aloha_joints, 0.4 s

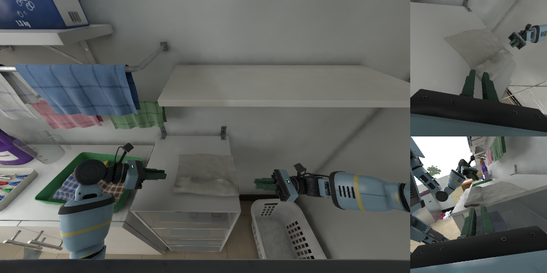R joints 90 56 -123 86 22 63 -142, 419 -206 898, 5 100 -1, 100 -5 -7, 12. L joints 26 7 10 119 63 -100 152, 433 163 941, 28 -80 -53, -79 -51 34, 16. Torso joints 471. Base. Head 0 43. Camera 153 0 1396, 73 0 -68, 0 -100 0
[0.452, 0.120, 0.166, 2.076, 1.106, -1.743, 2.658, 0.14, 1.579, 0.980, -2.155, 1.509, 0.383, 1.106, -2.471, 0.11, 0.471, 0.000, 0.000, 0.000, 0.001, 0.749]

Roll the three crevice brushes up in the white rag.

[0.450, 0.120, 0.166, 2.073, 1.106, -1.741, 2.656, 0.14, 1.585, 0.981, -2.181, 1.514, 0.364, 1.142, -2.551, 0.11, 0.472, 0.000, 0.000, 0.000, -0.002, 0.748]
